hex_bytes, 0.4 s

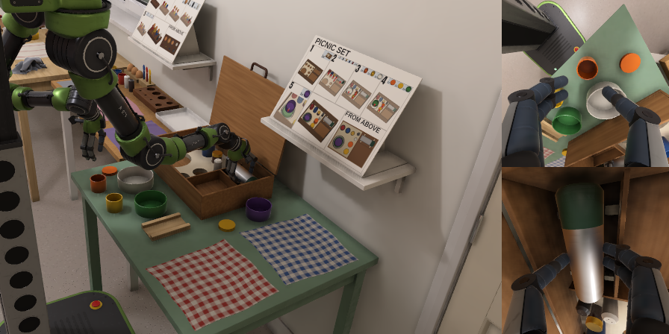R 60 958 1625, 24 96 16, -79 29 -54, 46, tips 0 -31 145, 12 32 147, -12 32 147. L -468 867 1544, 0 100 0, 22 0 98, 50, tips 0 34 145, 12 -33 146, -12 -33 146. Base. Camera 1027, 4 49 87, 100 -9 0

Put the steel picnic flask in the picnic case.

7FD80A827800800800BE680075482D80089282280088781F8008008008008008009AC800800800800800800800800800800800800
